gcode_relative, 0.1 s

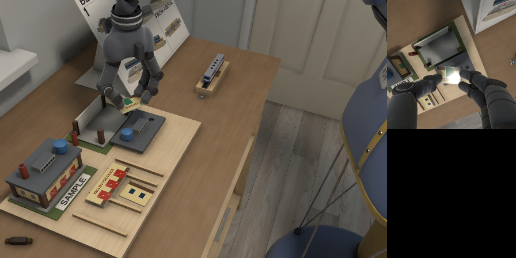R 710 -21 131, 0 0 -100, -75 -67 0, 36, tips 0 -32 177, 15 27 178, -15 27 178. Camera 562 670 667, 0 -74 -67, -100 -6 6

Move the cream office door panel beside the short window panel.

G91 G1 X-3.7 Y8.8 Z0.1 A0.0 B0.0 C-9.2 S21.5
